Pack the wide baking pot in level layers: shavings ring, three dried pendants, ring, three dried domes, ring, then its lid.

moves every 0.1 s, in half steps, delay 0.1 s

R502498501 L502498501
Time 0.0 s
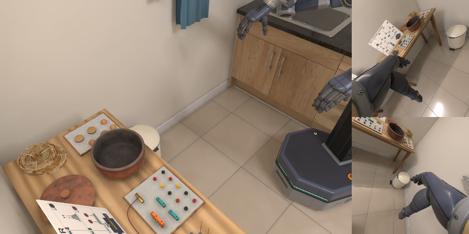C545 R586662539501600500404500473096t515488623i521606624m504606625r487607622l472604602e641657602 L628661424500600500596500527096t515512623i521394624m504394625r487393622l472396602e706655394

B501500500
B504500501
B509499502
B513498503
B517498505
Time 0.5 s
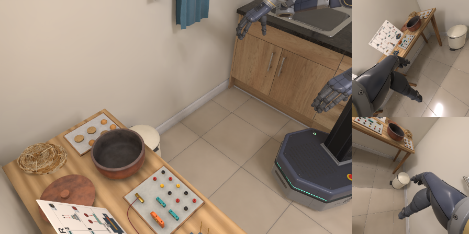C545 R583661538500600500404500473096t515488623i521606624m504606625r487607622l472604602e637657601 L625660423500600500596500527096t515512623i521394624m504394625r487393622l472396602e703655394

B521498506
B525497506
B529497507
B533496509
B536496510
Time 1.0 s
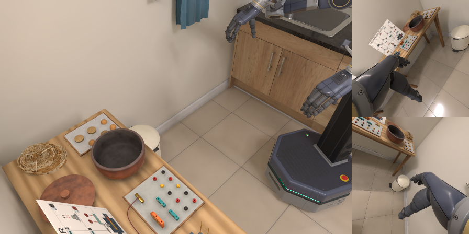C545 R568661532500600500405500470096t515488623i521606624m504606625r487607622l472604602e620657596 L614660418500600500595500530096t515512623i521394624m504394625r487393622l472396602e692655391

L500500500 B540496510
B543496511
B546495512
R502500499 B548495512
B551494513
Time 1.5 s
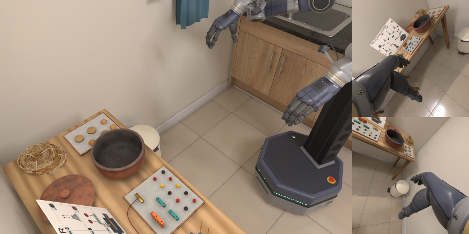C545 R543662520501600500406501466096t515488623i521606624m504606625r487607622l472604602e593657587 L594661408500600500594500534096t515512623i521394624m504394625r487393622l472396602e674655385

B553494514
B555494514
B557495514
B559494515
B560494516
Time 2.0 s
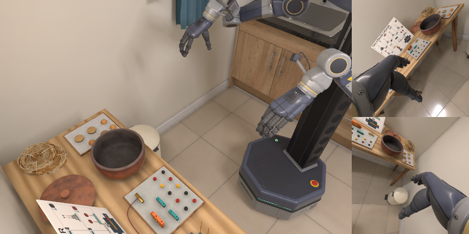C545 R513662504501600500408501461096t515488623i521606624m504606625r487607622l472604602e559657574 L570661396500600500592500539096t515512623i521394624m504394625r487393622l472396602e651655376

B560494516
B561494516
B561494515
B561494515
B561494516
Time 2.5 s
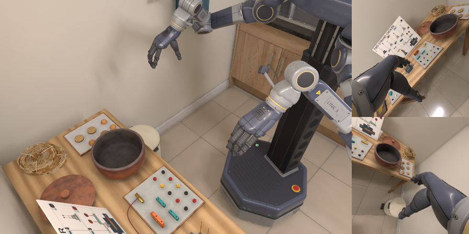C545 R481662485501600500410501455096t515488623i521606624m504606625r487607622l472604602e523657557 L544661380500600500590500544096t515512623i521394624m504394625r487393622l472396602e626655366

B560494516
B559494515
B558494515
B557494515
B555494514
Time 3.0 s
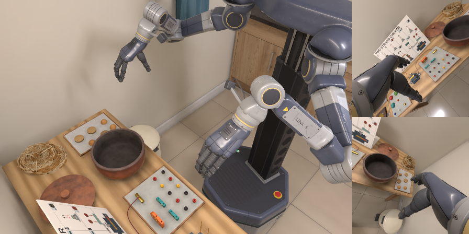C545 R451662465501600500413501450096t515488623i521606624m504606625r487607622l472604602e489657539 L521661363500600500587500550096t515512623i521394624m504394625r487393622l472396602e603655354

B552494513
B550495513
B548495512
B545495512
B541495511
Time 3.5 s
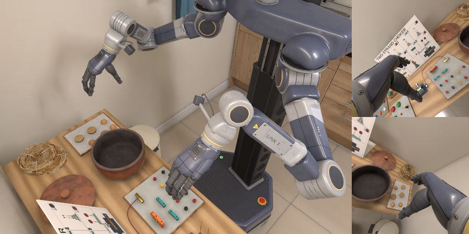C545 R427662446501600500416501446096t515488623i521606624m504606625r487607622l472604602e461657523 L501661349500600500584500554096t515512623i521394624m504394625r487393622l472396602e584655343

B538496510
B535497509
B532497508
B528497507
B524497506
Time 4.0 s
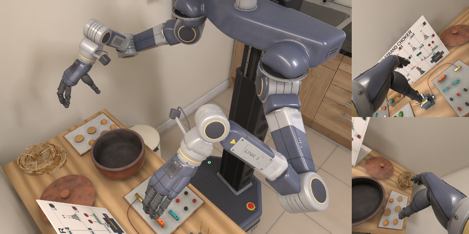C545 R411662433501600500418501443096t515488623i521606624m504606625r487607622l472604602e443657510 L489661338500600500582500557096t515512623i521394624m504394625r487393622l472396602e572655335

B520498505
B515498504
B511498503
B507499502
hold
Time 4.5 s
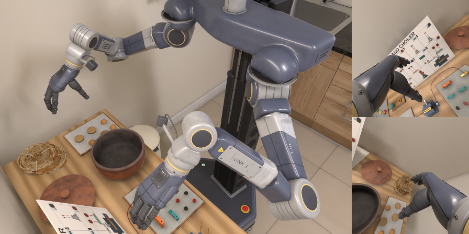C545 R405662427501600500418501442096t515488623i521606624m504606625r487607622l472604602e435657505 L483661333500600500582500558096t515512623i521394624m504394625r487393622l472396602e567655332

hold
hold
hold
Ri501500500r500494501l500499500
Ri502500500m501500500r500467498l502482507
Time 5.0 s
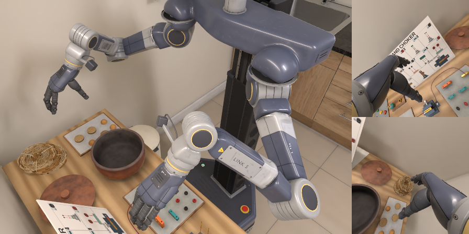C545 R405662427501600500418501442096t515488623i521606624m504606625r487605622l472604602e435657505 L484660333500600500582500558096t515512623i521394624m504394625r487393622l472396602e567655332

Rm502500500r502438474l505451500
Rm502500500r502445453l507438474
Ri501500500r503470452l505457455
Rl503485459
Rl500499480
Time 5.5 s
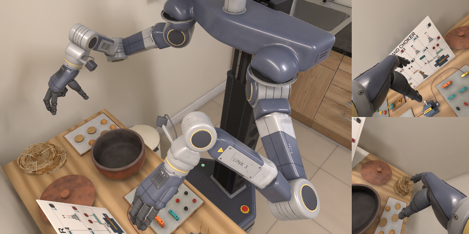C545 R405662427501600500418501442096t515488623i524605624m506606625r490540572l478538567e435657505 L484661333500600500582500558096t515512623i521394624m504394625r487393622l472396602e567655332

Rl501500494
R496506501t500507501i500490501m500493500r500501496l500500498
R483524499501498502500t500512501i500485501m500488500
R466546498501496502500t500512501i500487500m500488500
R448566495500494500500t500513500i500490500m500488500
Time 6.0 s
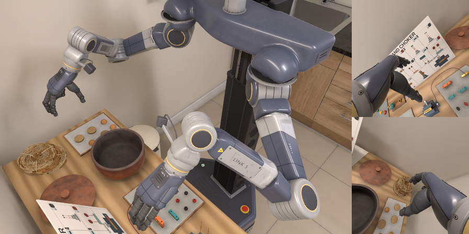C545 R401667427500600501419500441079t515499624i524591625m506595625r490540566l478539560e437660505 L484661333500600500582500558096t515512623i521394624m504394625r487393622l472396602e567655332

R438578494498492501500t500505500i500495500m500490500
R436584494498492501500t500506500i500496500m500495500e517528501
R434584495499494502500i500499500m500499500e511520497
R435584492499494502500t500510500i500496500m500498500r500500498l501500499
R435582492501492502500t500501500i500499500m500499500r501500500l501500500
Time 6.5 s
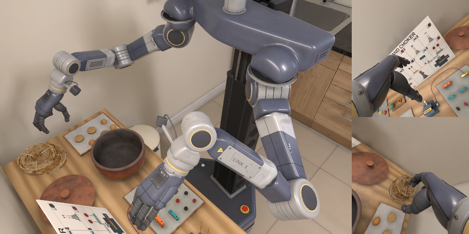C545 R383690425500600500424500436062t515509624i524585625m506587625r490540566l478539560e440667504 L483661333500600500582500558096t515512623i521394624m504394625r487393622l472396602e567655332

R435582492500492500500t500499500m500498500
R443572492498494501500t500497500i500502500r500500501
R458554494499496502500i500501500
R474532497
R489512499499498502500
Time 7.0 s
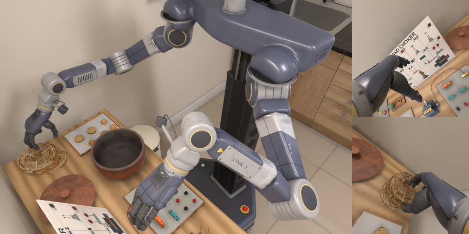C545 R369707423500600501427501432062t515508624i524585625m506585625r490540566l479539560e440668498 L483661333500600500582500558096t515512623i521394624m504394625r487393622l472396602e567655332

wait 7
R502498501
hold
R502498501
hold
hold
R500508500
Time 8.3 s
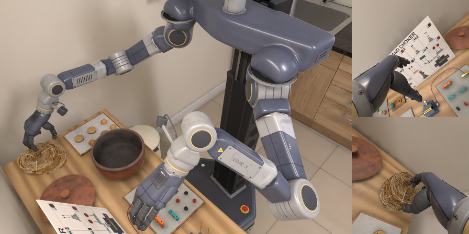C545 R369707423500600500427500431062t515508624i524585625m506585625r490540566l479539560e440668498 L483661333500600500582500558096t515512623i521394624m504394625r487393622l472396602e567655332

R498522501
R500534500
R502540499e503506495
R500534500
R501526504
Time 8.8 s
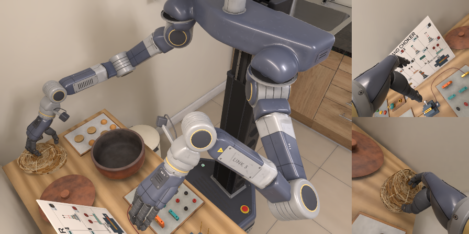C545 R368716423500600500427500431062t515508624i524585625m506585625r490540566l479539560e441670497 L483661333500600500582500558096t515512623i521394624m504394625r487393622l472396602e567655332

R502516501
hold
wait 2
Rt500505500i500495500m500495500
hold
Rt500505500i500495500m500495500
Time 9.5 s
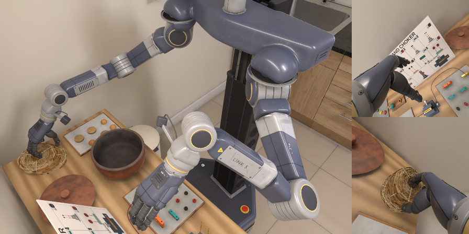C545 R369718423500600500427500431057t515510624i524583625m506583625r490540566l479539560e442671497 L483661333500600500582500558096t515512623i521394624m504394625r487393622l472396602e567655332

Rt500504500i500495500m500495500
Rt500504500i500495500m500495500
Rt500504500i500495500m500495500
Rt500499500i500499500m500499500
Rt500505499i500498499m500499499r500500499l500500499
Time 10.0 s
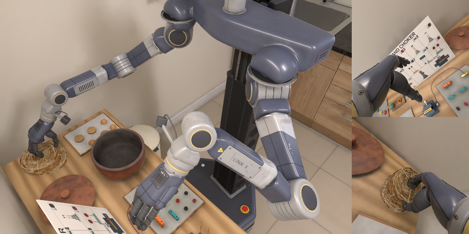C545 R369718423500600500427500431048t515514624i524577625m506576625r490540566l479539560e442671497 L483661333500600500582500558096t515512623i521394624m504394625r487393622l472396602e567655332

Rt501510499i500497500m500497499r500500497l500500498
Rt501513499i500495500m500495499l501500497
R502490501t501511499r500500497
R502474501t501512499i499492499m500493499r500500497l501501497
R513460502500496500500r500500497
R536456502500484500500r500500497l500500498
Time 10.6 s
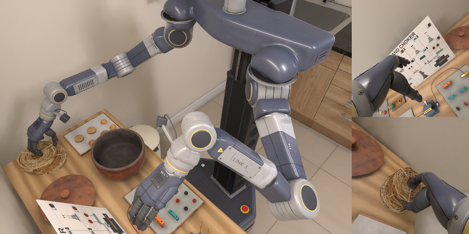C545 R369714423500600500428500430045t515516625i523576626m507576625r490540561l479540555e441670498 L483661333500600500582500558096t515512623i521394624m504394625r487393622l472396602e567655332

R557458502500474500500i500494499r500500497l500500498
R570462504500468500500
R578468504499464498500r500501497l500501498
R580472503501464498500e512504528
R580476503502464499500e510502526
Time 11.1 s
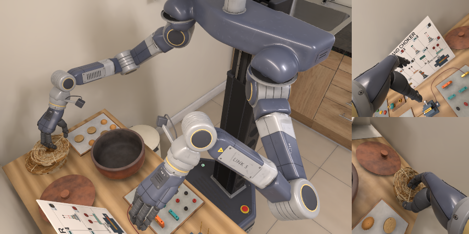C545 R388704423499600500451500413045t515516625i523576625m507575625r490541557l479540552e445673506 L484660333500600500582500558096t515512623i521394624m504394625r487393622l472396602e567655332

R578478504500462500500r499501499l500501499
R580482503499462498500
R580488503501462498500
R582492503501464498500t501512498r500501499l500501499
R582496503499464498500
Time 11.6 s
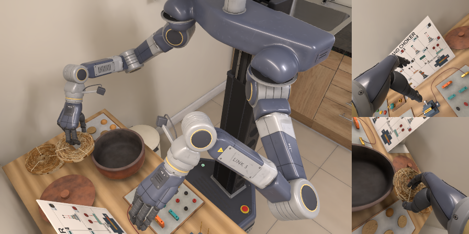C545 R409700423499600500484500401045t515516625i523576625m507575625r490542556l478542551e449675511 L483661333500600500582500558096t515512623i521394624m504394625r487393622l472396602e567655332

R581498505499464498500e514508511
R580500503502462499500e511506509
R580502503502464499500e510506505
R580506503499464498500e512510505
R570506504499468498500
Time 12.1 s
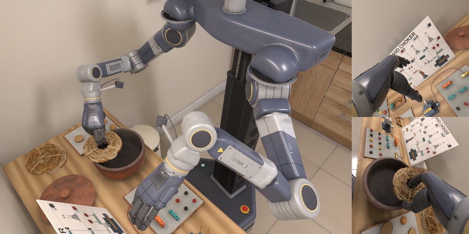C545 R431700424499600500519500402045t515516624i523576625m507575625r490542556l478542551e454678513 L484661333500600500582500558096t515512623i521394624m504394625r487393622l472396602e567655332

R553504503500476500500
R536502502500484500500
R519500501499492498500
hold
R501500502
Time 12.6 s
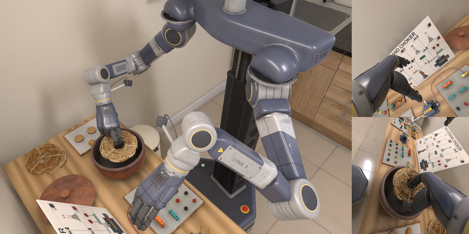C545 R439701424500600500532500405045t515516624i523576625m507575625r490542556l478542551e455679513 L483661333500600500582500558096t515512623i521394624m504394625r487393622l472396602e567655332

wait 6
R501500502
hold
hold
R501498502
R501500502
R501514502
R500534500
